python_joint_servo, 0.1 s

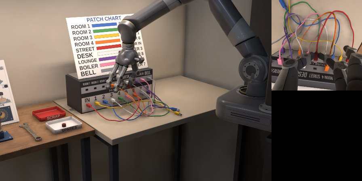R joints 3 32 21 92 -35 65 -73, 651 114 137, 7 -4 -100, 18 98 -2, 8, tips 0 -19 175, 30 95 176, 0 13 177, -30 95 176. Torso joints 773. Base. Camera -402 1374 604, 59 -75 -29, -78 -62 0
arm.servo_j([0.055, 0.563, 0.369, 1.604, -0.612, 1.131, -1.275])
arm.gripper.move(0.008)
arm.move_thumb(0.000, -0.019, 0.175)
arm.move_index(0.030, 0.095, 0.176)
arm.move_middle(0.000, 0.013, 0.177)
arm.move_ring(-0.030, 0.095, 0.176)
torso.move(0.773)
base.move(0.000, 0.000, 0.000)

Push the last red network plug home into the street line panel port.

arm.servo_j([0.050, 0.610, 0.357, 1.530, -0.627, 1.155, -1.295])
arm.gripper.move(0.000)
arm.move_thumb(0.000, 0.005, 0.164)
arm.move_middle(0.000, -0.023, 0.156)
